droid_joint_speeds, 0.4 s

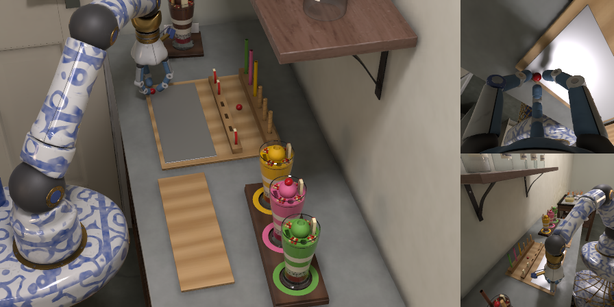R joints -42 35 22 84 -14 63 143, 347 433 874, 0 0 -100, 24 -97 0, 21, tips 0 -19 146, 16 9 146, -17 9 146. Torso joints 423. Base. Camera 207 -1151 2053, 16 73 -67, 98 -21 0

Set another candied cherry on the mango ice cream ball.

[0.00, 0.02, -0.01, 0.02, 0.00, -0.04, 0.01, 0.88, 0.000, 0.005, -0.003, -0.006, -0.005, -0.003, 0.006, -0.004, -0.003, 0.000, 0.000, 0.000, 0.000]
